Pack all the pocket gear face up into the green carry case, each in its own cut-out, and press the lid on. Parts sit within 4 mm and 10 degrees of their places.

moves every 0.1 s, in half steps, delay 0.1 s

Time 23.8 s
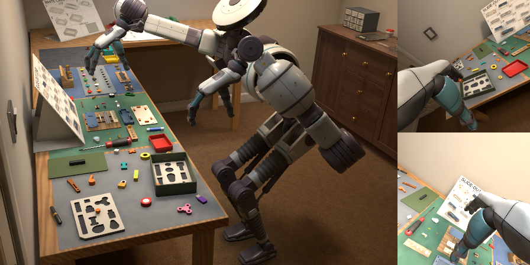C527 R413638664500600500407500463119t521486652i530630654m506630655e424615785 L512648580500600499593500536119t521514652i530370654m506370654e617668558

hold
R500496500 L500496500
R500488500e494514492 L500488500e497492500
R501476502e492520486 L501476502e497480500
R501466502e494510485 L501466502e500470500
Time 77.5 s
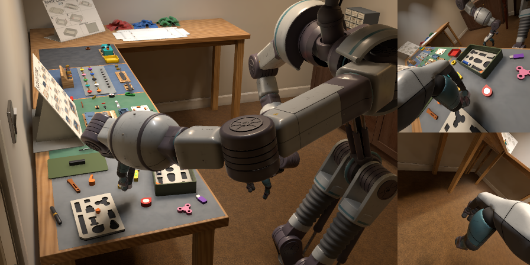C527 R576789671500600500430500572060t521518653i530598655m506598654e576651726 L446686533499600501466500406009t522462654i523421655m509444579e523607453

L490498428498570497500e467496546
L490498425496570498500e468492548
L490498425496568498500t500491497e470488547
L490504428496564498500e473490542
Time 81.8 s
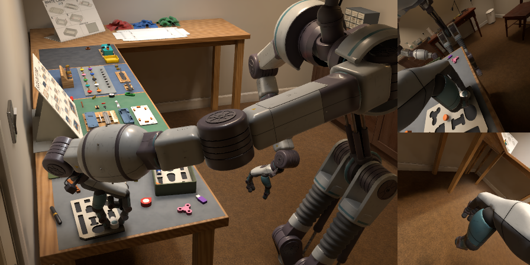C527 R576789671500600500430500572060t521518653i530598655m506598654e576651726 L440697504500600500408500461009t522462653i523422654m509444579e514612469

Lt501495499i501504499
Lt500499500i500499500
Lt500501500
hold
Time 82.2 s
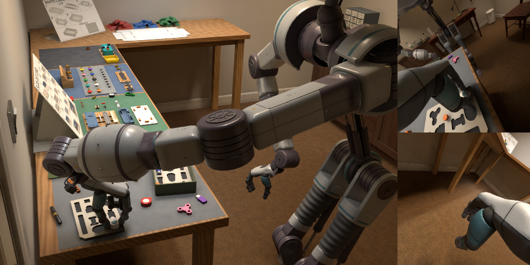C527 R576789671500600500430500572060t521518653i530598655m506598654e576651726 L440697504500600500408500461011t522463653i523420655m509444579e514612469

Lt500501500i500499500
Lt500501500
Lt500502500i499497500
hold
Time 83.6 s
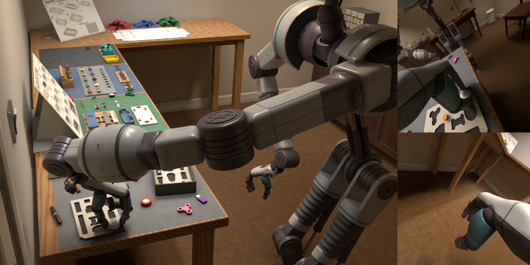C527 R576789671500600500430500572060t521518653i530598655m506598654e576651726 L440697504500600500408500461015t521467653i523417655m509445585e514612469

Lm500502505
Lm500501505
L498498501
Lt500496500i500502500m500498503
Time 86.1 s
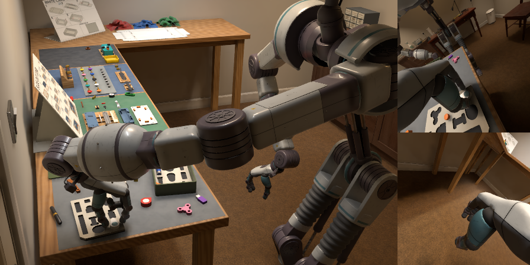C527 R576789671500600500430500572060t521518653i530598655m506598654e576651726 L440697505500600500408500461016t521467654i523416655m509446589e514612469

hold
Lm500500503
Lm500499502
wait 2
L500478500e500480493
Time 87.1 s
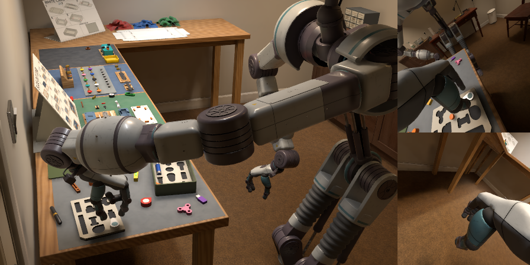C527 R576789671500600500430500572060t521518653i530598655m506598654e576651726 L439690505500600500409500458016t521468654i523417655m508446593e514608467

L463486517512442506500t500507499i499493499e514504475
L459504518511436509500t500510499i499490499e518510470
L453500517510436510500t500511500i499489500e524508465
L453498517509434513500t500511500i499489500e528510460
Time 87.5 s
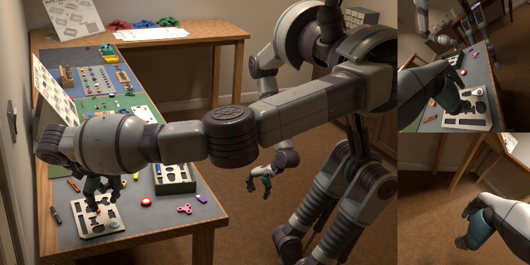C527 R576789671500600500430500572060t521518653i530598655m506598654e576651726 L431684509493600505435500424028t521476653i522408654m508445593e518607461

L453504517508434514500t500511500i499489500e530510456
L449502515506434515500t500511500i500489500e528506457
L446504515505436514500t500512500i500489500e526504464
L443502514503436515500t500511500i500490500e520498470
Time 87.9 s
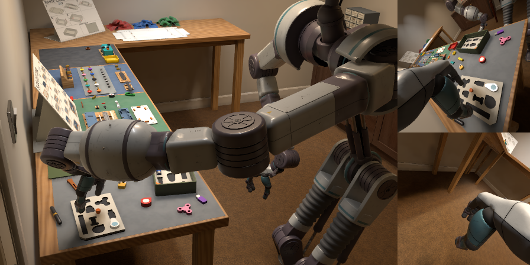C527 R576789671500600500430500572060t521518653i530598655m506598654e576652726 L420684512484599503477499403049t521489653i521394655m508445593e522608454

L439500512502434516500t500511500i500490500e515490477
L437500512499434516500t500508500i500493500e509480486
L437502512499436516500e496470498
L438508510498442514500e485466513
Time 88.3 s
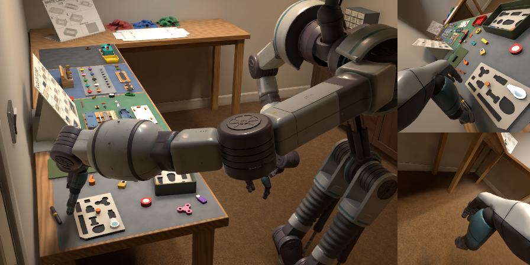C527 R576789671500600500430500572060t521518653i530598655m506598654e576652726 L407684514476597493524499403068t521502653i521382655m508445593e523604452

L441512511497450512500e477464527
L454520509499466508500
L470526507499484506500
L484518502
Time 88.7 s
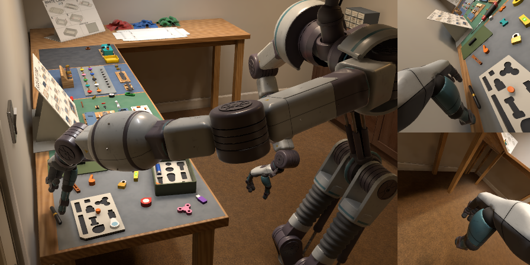C527 R576789671500600500430500572060t521518653i530598655m506598654e576652726 L397687516475596484552500415069t521503653i521381655m508445593e519601457

L493508500
L499502498
hold
hold
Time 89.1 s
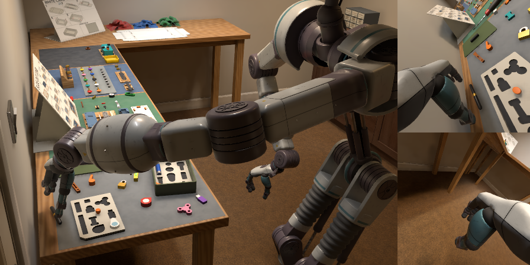C527 R576789671500600500430500572060t521518653i530598655m506598654e576651726 L395689516474595484553500415069t521503653i521381655m508445593e518602458

hold
L501520504500498500500
L503538508
L503550508
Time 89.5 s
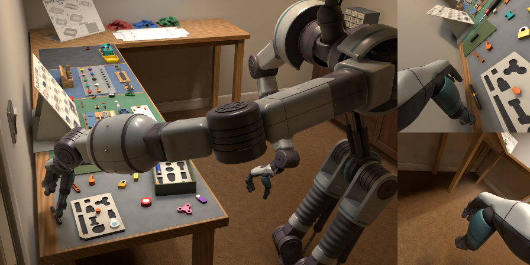C527 R576789671500600500430500572060t521518653i530598655m506598654e576652726 L395691517474595484553500415069t521503653i521381655m508445593e518604459

L500544503e495520511
L500532500
L502522499
L502510499
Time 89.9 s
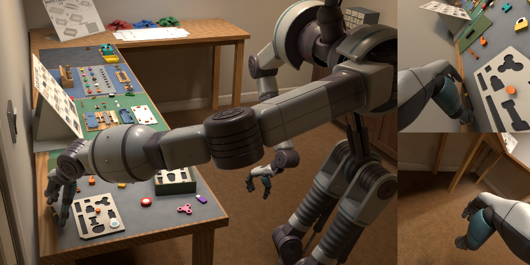C527 R576789671500600500430500572060t521518653i530598655m506598654e576652726 L396699517474595484553500415069t521503653i521381655m508445593e518607461

L500506500
L500504500
hold
Li501500500
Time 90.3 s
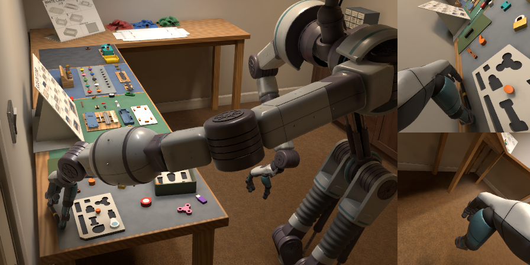C527 R576789671500600500430500572060t521518653i530598655m506598654e576652726 L396700517474595484553501415069t521503653i521382655m508445593e518608461

hold
hold
L500504500
L500506500
hold
Li501499500
hold
Lt501500500
Li502499500
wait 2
L500504500
L500502500
L497500500
L496502501
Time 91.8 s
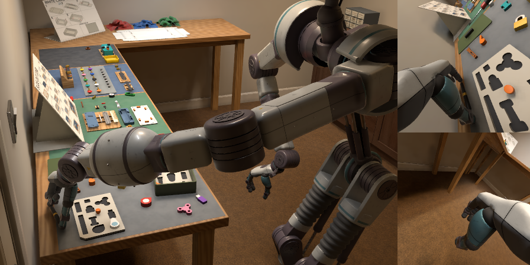C527 R576789671500600500430500572060t521518653i530598655m506598654e576652726 L395700517474595484554501416069t522503653i522381654m508445593e518608460

L496502501
hold
hold
Li500500501
Lt500497500i499504500
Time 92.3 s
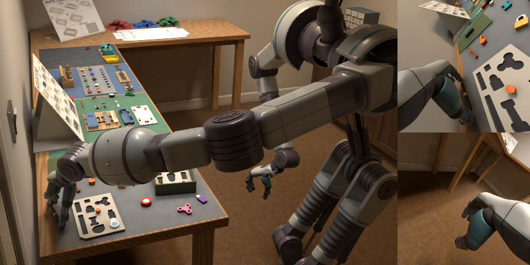C527 R576789671500600500430500572060t521518653i530598655m506598654e576652726 L395700517474595484553501415069t522503653i523381655m508445593e517609461

Lt500495500i499505500
Li499504500
Lt500495500i500506500
Lt500495500
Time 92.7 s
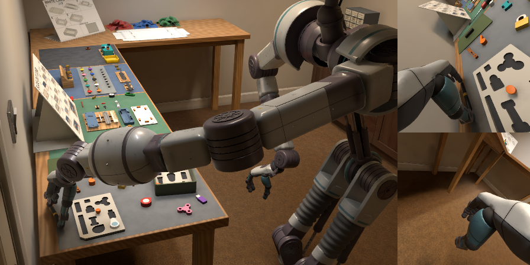C527 R576789671500600500430500572060t521518653i530598655m506598654e576652726 L395700518474595484553501415063t522498653i521384654m508445593e517609461

Lt500495500
Lt500499500i501502500
Lt500496500i501506501m500500498
Lt500492500i501511501m500501496
Lt500490500i501513501
Lm500500496
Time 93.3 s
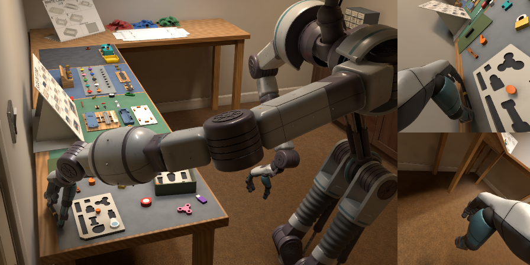C527 R576789671500600500430500572060t521518653i530598655m506598654e576652726 L395700518474595484553501415058t521495653i521387654m508446590e517608461

Lt501489501i501514501m500500496
Lm500500496
Lm500500496
hold
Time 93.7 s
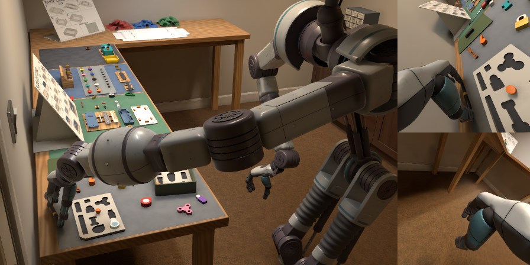C527 R576789671500600500430500572060t521518653i530598655m506598654e576652726 L395700518474595484553501415057t521495653i521387654m508446585e517608461

Lm500500496
hold
L499492498m500500497
L499472498m500499498
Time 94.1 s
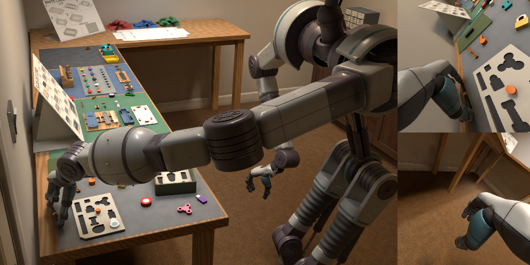C527 R576789671500600500430500572060t521518653i530598655m506598654e576652726 L395700518474595484553500415058t521495654i521387654m508446581e517608461

L505444496500502500500
L519422491500504500500e515446467
L545432477500510500500
L578460461500518500500
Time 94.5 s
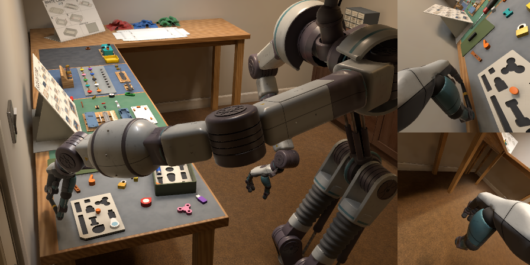C527 R576789671500600500430500572060t521518653i530598655m506598654e576651726 L397688516473595484551500414058t522495654i521388655m508445580e521599454

L597500449500520497500
L591518451500520497500e565510423
L568528465500514497500e547512449
L542534479500508497500e529516472
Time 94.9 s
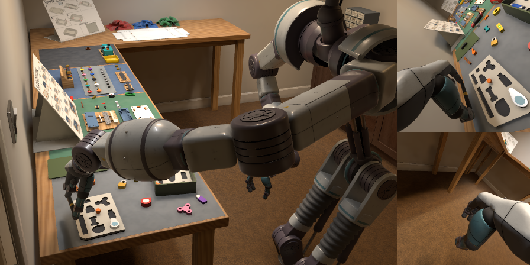C527 R576789671500600500430500572060t521518653i530598655m506598654e576652726 L415687507471595487540500408058t522495654i521388655m508445579e533600438

L520526493
L508516497
hold
hold
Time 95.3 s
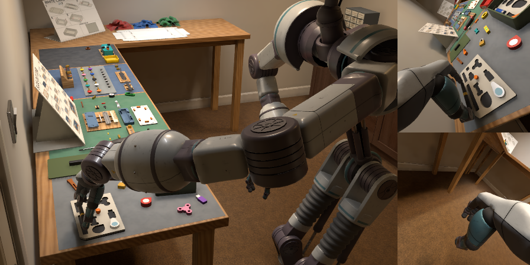C527 R576789671500600500430500572060t521518653i530598655m506598654e576652726 L419691505471595488538500407058t522495654i521388655m508445579e535602437

hold
hold
hold
L502518499500498500500
L502532496
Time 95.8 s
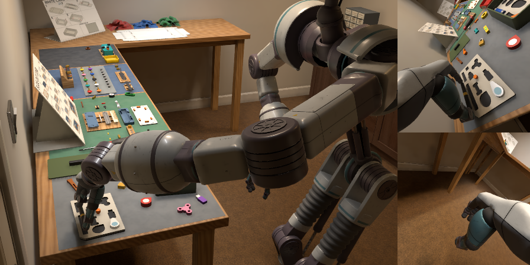C527 R576789671500600500430500572060t521518653i530598655m506598654e576652726 L419691505471595488538500407058t522495654i521388655m508445579e535602437

L502534496
L499518498
L498508501
L501506502
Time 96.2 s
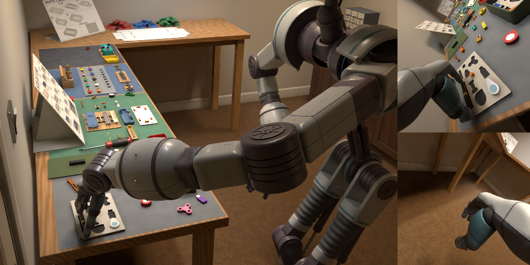C527 R576789671500600500430500572060t521518653i530598655m506598654e576652726 L419697504472595488539500408058t522495654i521388655m508445579e535606438

hold
hold
L500502500
hold
hold
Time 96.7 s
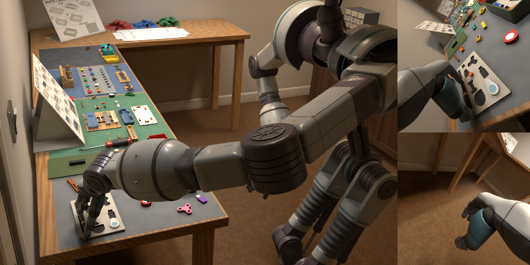C527 R576789671500600500430500572060t521518653i530598655m506598654e576652726 L419697505471595488539500408058t522495654i521388655m508445579e535606438

hold
L500500500
L500498500
L497498500500498500500
L496498501t499488500m500499499
L496500501
hold
L500502500
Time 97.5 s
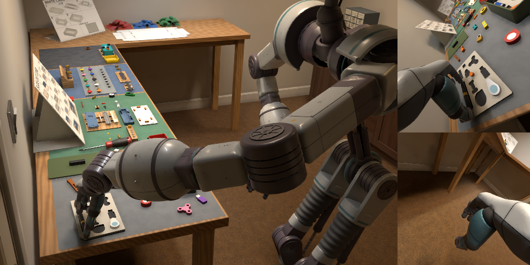C527 R576789671500600500430500572060t521518653i530598655m506598654e576652726 L418697505472595488539500408059t521495653i521388655m508444579e535606438

L500502500
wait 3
L500500500
L500498500
L502498499500498500500
L503498500t501488500
